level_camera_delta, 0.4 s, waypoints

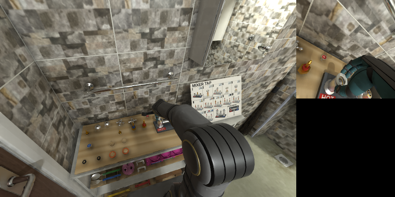R 57 534 482, 0 100 3, 14 -3 99, 27, tips 13 18 105, 20 59 105, 5 58 105. Camera 668, 0 63 78, 100 0 0

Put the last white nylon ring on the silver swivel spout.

R584486535500503499485t500510498i500497500m500494498
